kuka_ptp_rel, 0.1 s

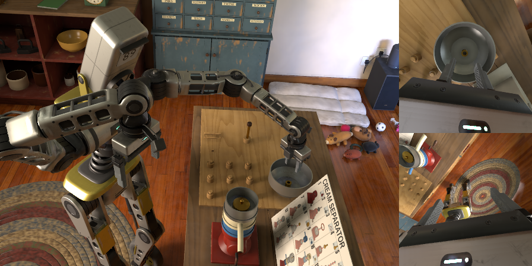R joints 158 36 -121 91 -39 105 -134, 354 -192 1330, 0 0 -100, 0 -100 0, 110. L joints 85 50 -100 56 -93 75 79, 546 454 929, 4 13 -99, 94 -33 0, 44. Torso joints 468. Base. Camera 840 -676 2036, -41 63 -66, 82 57 4

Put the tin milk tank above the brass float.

L: PTP_REL {A1 -0.92, A2 -0.50, A3 0.03, A4 -0.94, A5 0.08, A6 -0.85, A7 -0.31}
